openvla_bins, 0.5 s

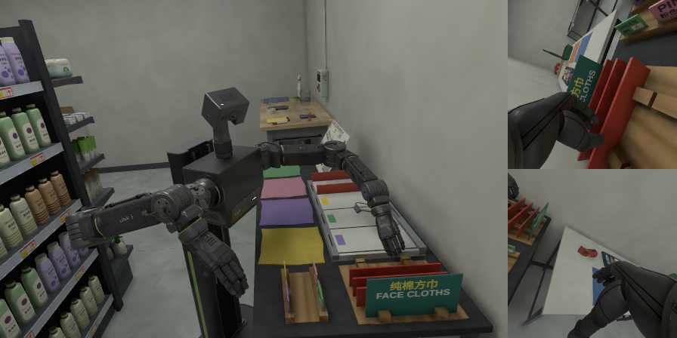R -63 240 688, 10 92 37, 85 11 -51, 81, tips 13 -10 103, 18 89 104, 3 90 105, -11 90 102, -24 88 86. L 448 265 1033, 45 86 23, 27 -38 89, 15, tips 13 -25 105, 18 -53 105, 3 -53 105, -11 -53 102, -23 -55 92. Base. Camera 782, -10 -93 -37

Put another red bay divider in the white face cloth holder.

128 125 130 128 128 128 255 128 128 128 128 128 128 128 128 128 128 128 128 128 128 128 128 126 130 128 128 128 48 128 128 128 128 128 128 128 128 128 128 128 128 128 128 128 138 111 128
